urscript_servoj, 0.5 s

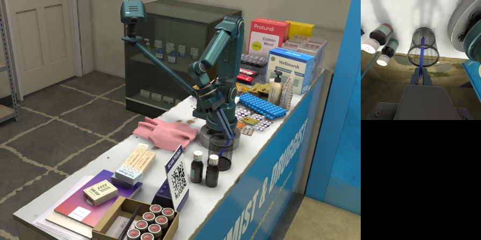R joints 4 -9 135 39 63 65, 141 88 1024, 0 56 -83, -100 0 0, 9. Camera 1157 482 1627, -77 -44 -46, -51 86 4
servoj([0.0651, -0.1494, 2.3509, 0.6734, 1.0939, 1.1408])
rq_move(228)

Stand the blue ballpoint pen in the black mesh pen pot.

servoj([0.0714, -0.1318, 2.3632, 0.6803, 1.0728, 1.1155])
rq_move(174)
